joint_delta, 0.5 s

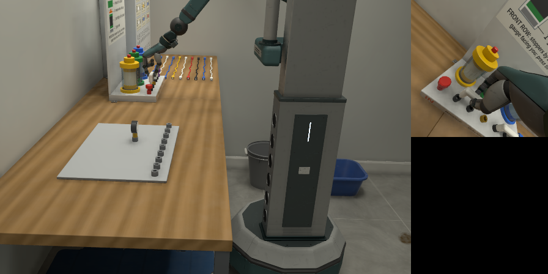R joints -85 50 92 0 0, 98 652 100, 0 3 -100, 8 100 3, 4, tips 16 33 124, 17 58 125, 7 45 63. Torso joints 727. Base. Camera -1700 508 518, 93 -5 -37, -5 -100 3

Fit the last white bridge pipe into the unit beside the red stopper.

R499512500482495496t502516495i502483494m500500500 B500500500
